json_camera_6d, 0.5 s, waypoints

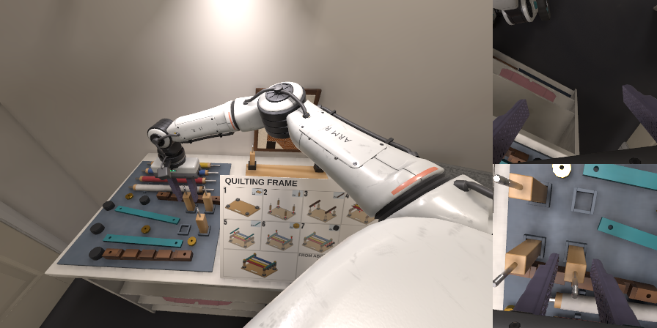R -209 120 588, 0 77 64, -100 -2 3, 44. L -437 319 162, 0 76 64, -82 36 -43, 128. Base. Head -34 40. Camera 552, 0 -77 -64
{"right": {"position": [-0.209, 0.120, 0.588], "rotation": [-0.033, 0.638, -0.770, -0.999, -0.018, 0.028], "gripper": 0.044}, "left": {"position": [-0.437, 0.319, 0.162], "rotation": [0.565, 0.531, -0.631, -0.825, 0.364, -0.432], "gripper": 0.128}, "base": [0.000, 0.000, 0.000], "head": [-0.600, 0.699]}

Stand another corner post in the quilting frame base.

{"right": {"position": [-0.211, 0.121, 0.588], "rotation": [-0.033, 0.638, -0.769, -0.999, -0.020, 0.026], "gripper": 0.000}, "left": {"position": [-0.437, 0.319, 0.162], "rotation": [0.565, 0.532, -0.631, -0.825, 0.364, -0.432], "gripper": 0.128}, "base": [0.000, 0.000, 0.000], "head": [-0.597, 0.699]}
